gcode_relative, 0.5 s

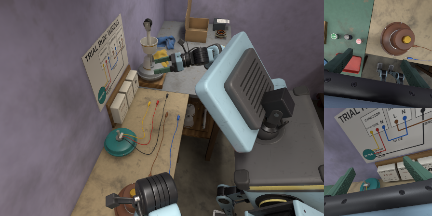R 557 -337 358, 94 26 -20, 22 -96 -19, 110. L 454 295 299, 25 0 -97, -1 -100 0, 110. Base. Camera 346 452 922, 16 -67 -72, -98 -22 -2

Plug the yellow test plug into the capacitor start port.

T1 G91 G1 X-21.1 Y7.1 Z-85.3 A11.2 B29.9 C-9.0 S110.0
